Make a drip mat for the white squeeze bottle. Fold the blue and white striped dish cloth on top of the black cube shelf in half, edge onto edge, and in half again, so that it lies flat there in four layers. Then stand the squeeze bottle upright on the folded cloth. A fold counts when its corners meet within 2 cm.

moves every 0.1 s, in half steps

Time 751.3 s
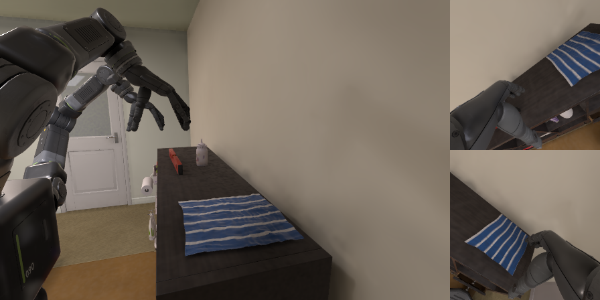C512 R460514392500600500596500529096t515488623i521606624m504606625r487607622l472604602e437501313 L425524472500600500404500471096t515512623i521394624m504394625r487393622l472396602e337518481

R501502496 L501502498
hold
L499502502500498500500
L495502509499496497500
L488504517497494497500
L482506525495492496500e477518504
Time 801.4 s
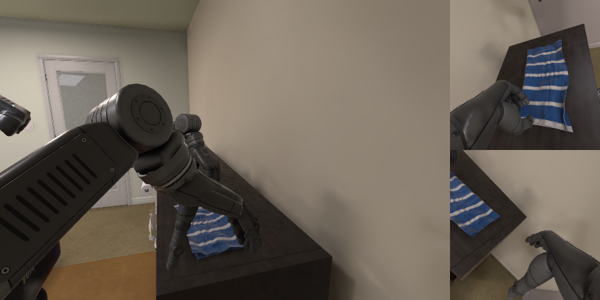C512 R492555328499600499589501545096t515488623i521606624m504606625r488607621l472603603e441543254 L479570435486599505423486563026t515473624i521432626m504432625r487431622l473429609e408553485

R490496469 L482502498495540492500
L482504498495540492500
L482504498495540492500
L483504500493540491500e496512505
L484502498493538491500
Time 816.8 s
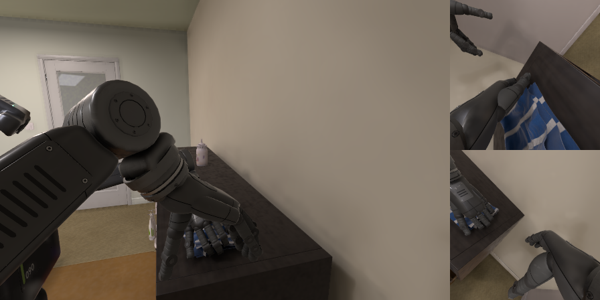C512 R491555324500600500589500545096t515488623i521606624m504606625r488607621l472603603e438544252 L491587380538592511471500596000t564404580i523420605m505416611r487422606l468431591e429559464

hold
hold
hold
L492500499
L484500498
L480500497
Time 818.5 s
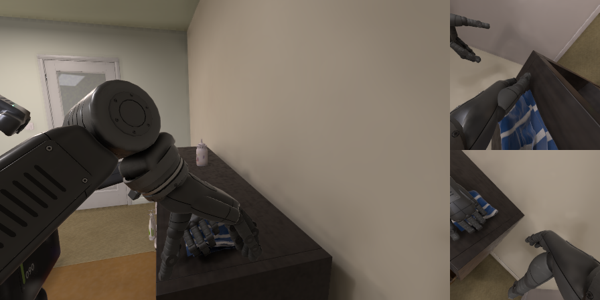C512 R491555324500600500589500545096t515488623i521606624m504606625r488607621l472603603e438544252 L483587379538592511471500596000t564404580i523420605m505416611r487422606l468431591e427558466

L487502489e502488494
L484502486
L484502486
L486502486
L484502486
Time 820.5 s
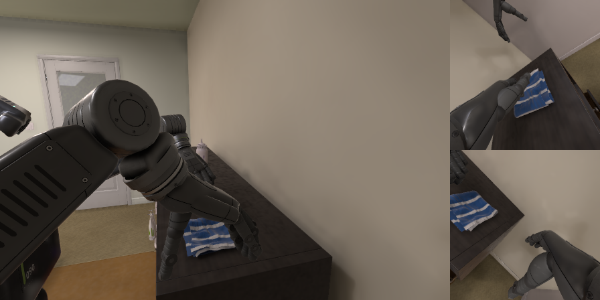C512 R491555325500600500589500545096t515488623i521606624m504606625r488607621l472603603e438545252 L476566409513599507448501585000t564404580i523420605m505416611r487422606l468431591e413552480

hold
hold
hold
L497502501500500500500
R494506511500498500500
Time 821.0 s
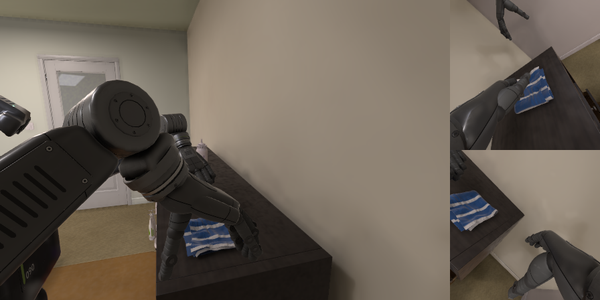C512 R491555324500600500589500545096t515488623i521606624m504606625r488607621l472603603e438545252 L476566410512599507447500585000t564404580i523420605m505416611r487422606l468431591e412551481

R487518525499494502500
R478534547497492503500
R471548568496488505500
R465560583496486505500
R462564586496486505500e529484532
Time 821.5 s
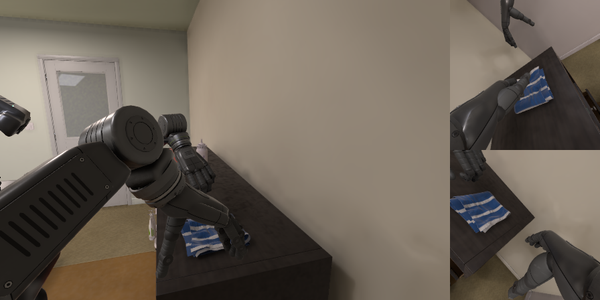C512 R487563336497600498586504551096t515488623i521606624m504606625r488607621l472603603e442544255 L476566410512599507447500585000t564404580i523420605m505416611r487422606l468431591e412551481

R463564584495486507500e531482537
R466560577497486508500e532484540
R470556564498488506500
R477546545499492502500
R483542528
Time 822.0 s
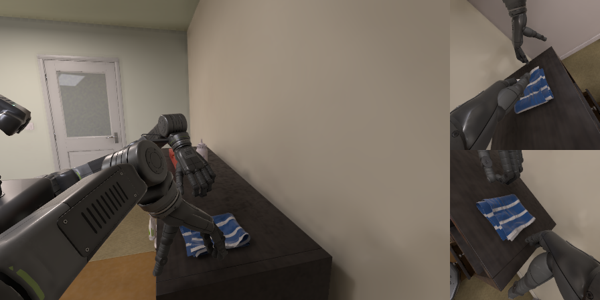C512 R480576351493600495580509559096t515488623i521606624m504606625r488607621l472603603e449541264 L476566410512599507447500585000t564404580i523420605m505416611r487422606l468431591e412551481

R489538517
R492532510
hold
hold
hold
R494500506
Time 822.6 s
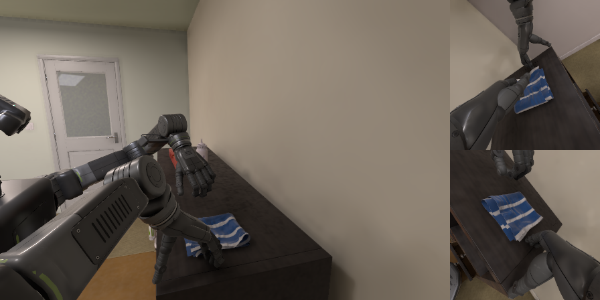C512 R478582355493600495580509560096t515488623i521606624m504606625r488607621l472603603e451542265 L476566410512599507447500585000t564404580i523420605m505416611r487422606l468431591e412551481

R487502512
R484502515
R484500513
R487500512
R485500512
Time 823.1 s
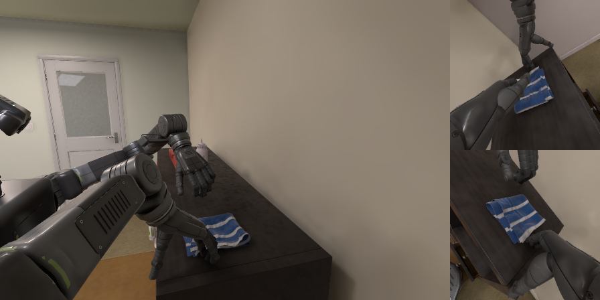C512 R476582357493600495580509560096t515488623i521606624m504606625r488607621l472603603e452541267 L476566411512599507447500585000t564404580i523420605m505416611r487422606l468431591e412551481

R485500512
R486500510
hold
R495502502
hold
hold
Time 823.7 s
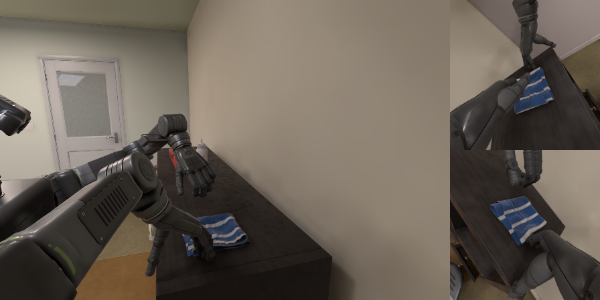C512 R474582359493600495580509560096t515488623i521606624m504606625r488607621l472603603e453540268 L476566410512599507447500585000t564404580i523420605m505416611r487422606l468431591e412551481

R502500488
R507500475
R511496464e479510469
R515490459500502500500e476508468
R523470449501506496500
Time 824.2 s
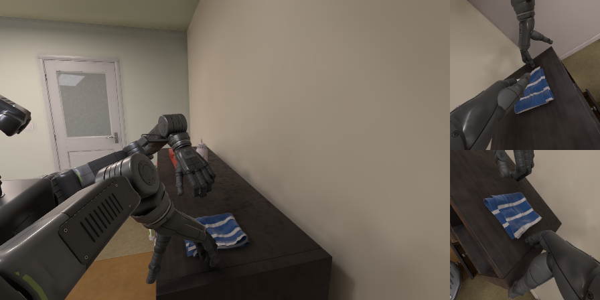C512 R477581352493600495580508559096t515488623i521606624m504606625r488607621l472603603e449542263 L476566410512599507447500585000t564404580i523420605m505416611r487422606l468431591e412551481

R529452438504510495500
R538436426505514493500
R542430420504516495500
R542428420502516494500
R541432423503514492500
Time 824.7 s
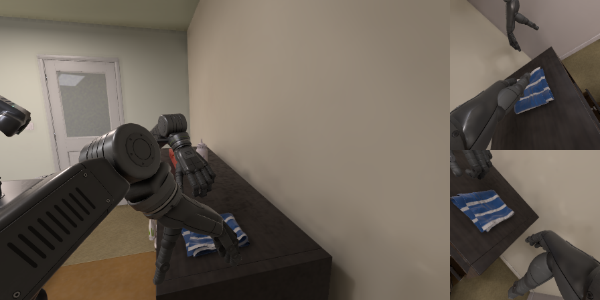C512 R485567336497600499586503551096t515488623i521606624m504606625r488607621l472603603e442545254 L476566410512599507447500585000t564404580i523420605m505416611r487422606l468431591e412552481

R531446439502512494500
R522462457501508496500e486496491
R509480480501504498500e491490497
Re494494498
hold
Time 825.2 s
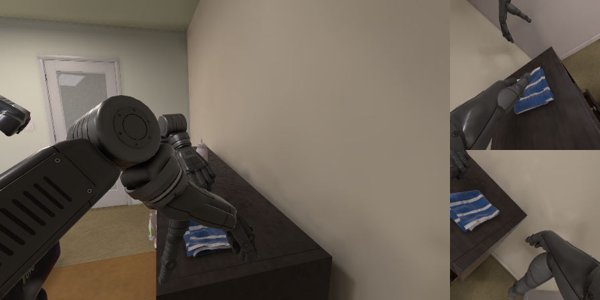C512 R491558327500600500589500546096t515488623i521606624m504606625r488607621l472603603e438545252 L476566410512599507447500585000t564404580i523420605m505416611r487422606l468431591e412551481

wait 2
Lt502502502i500499503
R497502501 Lt511520514i499494512m500497503r500499502
Lt506551532i499485518m500492507r500492508l501495506
Lt479578541i498481515m499486511r500482514l502483513
Lt443583528m499482510r501480512l502468509
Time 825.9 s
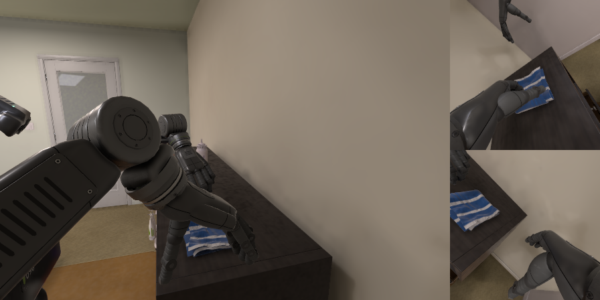C512 R491558327500600500589500546096t515488623i521606624m504606625r488607621l472603603e439545252 L476566410512599507447500585034t570453613i522402624m505407620r487411615l469423600e412551481

Lt451557511r501485506l502469501
Lt468530498i500497499l502485498
Lt488511497r500495500
hold
hold
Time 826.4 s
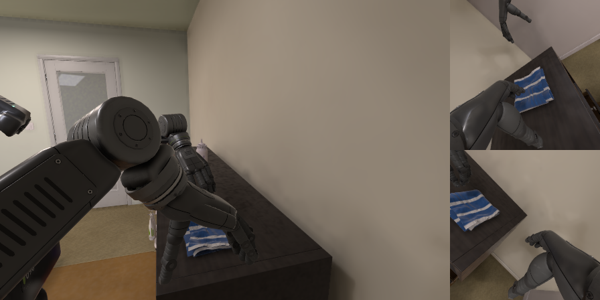C512 R491558327500600500589500546096t515488623i521606624m504606625r488607621l472603603e439545252 L476566410512599507447500585096t516512623i521396625m504394625r488394621l472395602e412551481

L495498515498492499500t499492501i500503500m500504500r500505500l500502501
L492492533494484498500t499491501i500504500m500509500r500506500l500506503
L489486560491474497500t500492501i500503500m500505500r500506500l500507504
L485482576489468496500i500499499m500505500r500506500
L483480587486464497500i500497498m500504500l501500500
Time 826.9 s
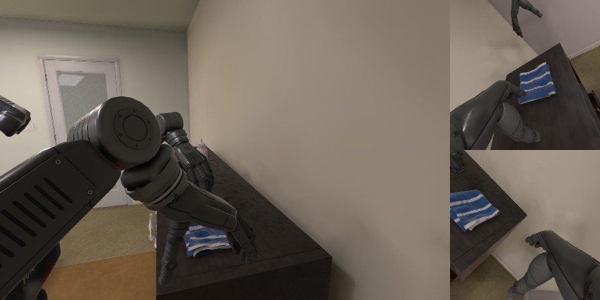C512 R491559327500600500589500546096t515488623i521606624m504606625r488607621l472603603e439545252 L475564417513599505438504578085t515503624i521405627m504401625r488401621l472402606e406552487

L483476592484462496500i500496498l501501500
L483476592485460495500t500498500i500492498m500500501
L484478590485460495500t500493501i500495499m500501500e432502535
L484476590485460495500t499500500i500497499m500501500
L484478590486460497500
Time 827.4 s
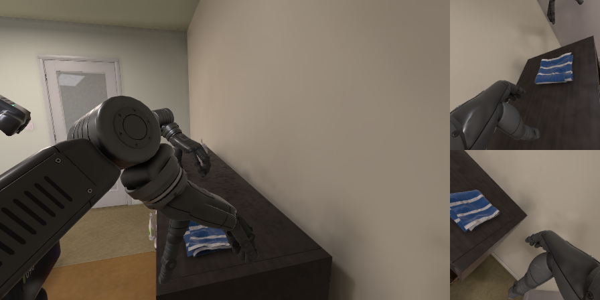C512 R491558327500600500589500546096t515488623i521606624m504606625r488607621l472603603e438545252 L471558440517598496415517550081t515498625i521401626m504405625r488404621l473404606e389554496

L484478590486460497500i500502499
L484478590487460495500i500502500
L484478590485460495500i500503500
L484478590485460495500t500497500i500499500m500501500
L482478589484460496500t500493501i500501501m500502500
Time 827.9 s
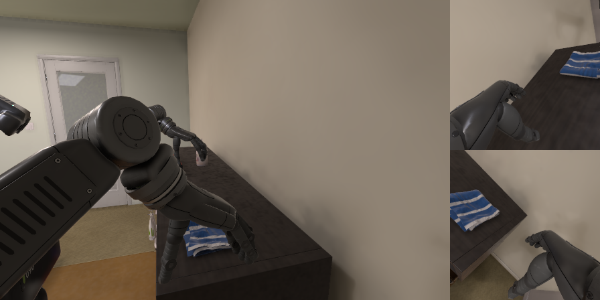C512 R490558327500600500589500546096t515488623i521606624m504606625r488607621l472603603e438545252 L468552462523597490404524517081t515500625i521404626m504405625r488404621l473404606e377557500

L482476589487460495500t500501500i500499500m500499500e457498508
L483478587487460495500i500501499m500499500l500502501e462496505
L485478588487460495500i501499499e464496504
L485480588484460496500i500501500
L485478588486460497500i500501500
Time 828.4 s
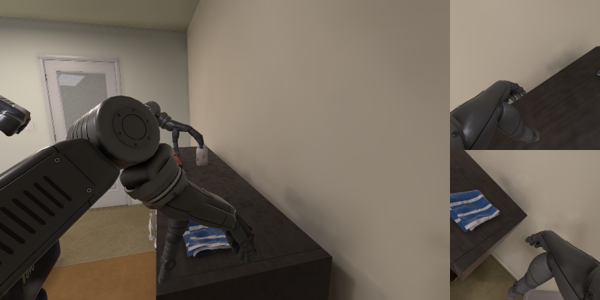C512 R490558327500600500589500546096t515488623i521606624m504606625r488607621l472603603e439545252 L464546483530595487406527482082t515501625i521403626m504405625r488404621l473405607e367557502

L486480586487460495500i500502500
L485478588487460495500
L485482588485460495500
L485484588484460496500
L485488588487458495500
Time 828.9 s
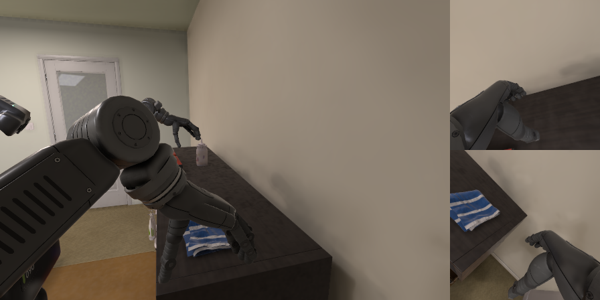C512 R490558327500600500589500546096t515488623i521606624m504606625r488607621l472603603e438545252 L461541504538592487418526449081t515501625i521405626m504405625r488404621l473406607e364557502

L485490588487458495500
L486492586487460495500
L486494586487460495500
L486496584486460497500e503488497
L484498584486460497500
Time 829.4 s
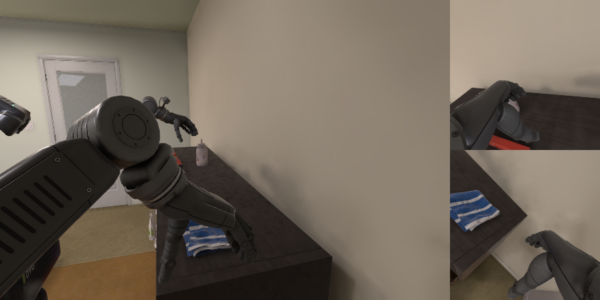C512 R490558327500600500589500546096t515488623i521606624m504606625r488607621l472603603e438545252 L458539524544589490438522425081t515501625i521405626m504405625r488404621l473406607e364556502

L484500586485460495500
L486504584487460495500
L486506586487460495500
L486506586487460495500
R501502498 L486506586487460495500
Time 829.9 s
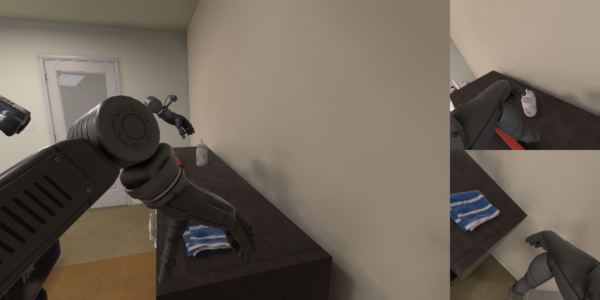C512 R490558327500600500589500546096t515488623i521606624m504606625r488607621l472603603e439545252 L454539547551586495470512405081t515501625i521405626m504405625r488404621l473406607e368554501

L486506584487460495500
L488506581487460495500
L488504574487462495500
L491504560491470497500
L493502542494478498500
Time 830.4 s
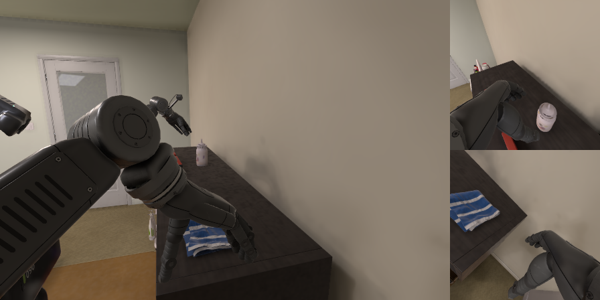C512 R490558327500600500589500546096t515488623i521606624m504606625r488607621l472603603e439545252 L451540565554584501498502400081t515501625i521405626m504405625r488404621l473406607e377548498

L494502521498488499500
hold
hold
L499500497500500500500
hold
hold
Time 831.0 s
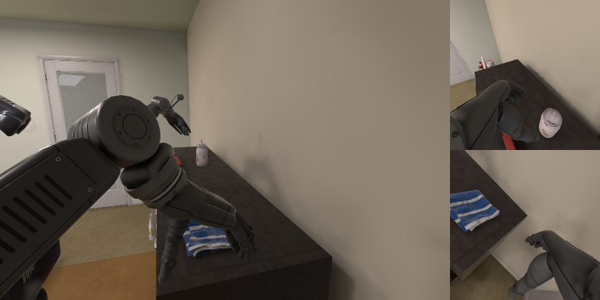C512 R490558327500600500589500546096t515488623i521606624m504606625r488607621l472603603e439545252 L451540569555584503505500400081t515501625i521405626m504405625r488404621l473406607e380547497

hold
hold
hold
L502500494
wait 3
L508514496
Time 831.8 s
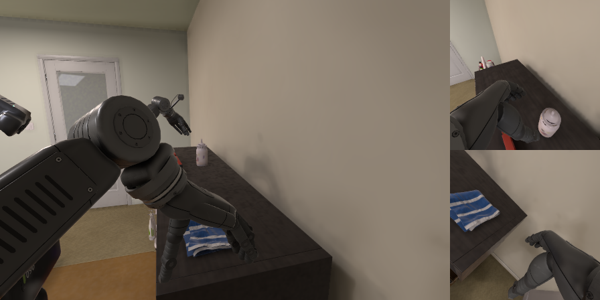C512 R490558327500600500589500546096t515488623i521606624m504606625r488607621l472603603e439545252 L451540569555584503505500400081t515501625i521405626m504405625r488404621l473406607e380547497

L517530494e498512506
L528546493e495518507
L534554493
L539558493
L539562493
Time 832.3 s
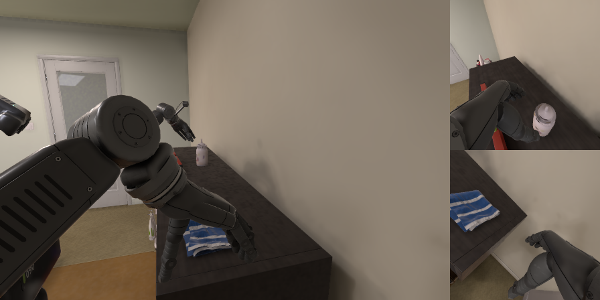C512 R490558327500600500589500546096t515488623i521606624m504606625r488607621l472603603e439545252 L458550568554584503505500400081t515501625i521405626m504405625r488404621l473406607e380551498

L539560493
L537560492
L539558493
L537556492
L532548493
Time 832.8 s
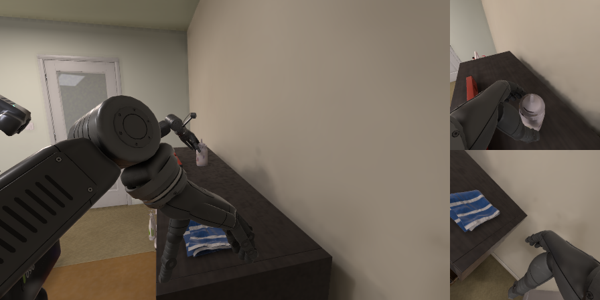C512 R490558327500600500589500546096t515488623i521606624m504606625r488607621l472603603e439545252 L467564567554584503505500400081t515501625i521405626m504405625r488404621l473406607e383557499

L524538494
L512522496
hold
hold
hold
